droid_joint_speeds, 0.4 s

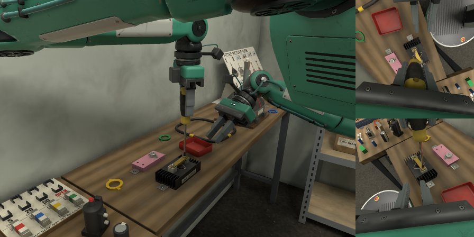R joints 8 20 -38 120 -125 73 -40, 391 32 102, 2 77 -63, 100 -3 -1, 24. L joints 78 37 -92 126 77 -89 -16, 420 110 192, 0 2 -100, -96 27 0, 31. Torso joints 686. Camera -116 492 414, 78 -51 -35, -55 -83 0

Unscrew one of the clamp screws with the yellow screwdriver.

[0.00, 0.00, 0.00, 0.00, 0.00, 0.00, 0.00, 0.78, -0.12, -0.01, 0.14, -0.02, -0.03, -0.12, 1.98, 1.00, -0.002]
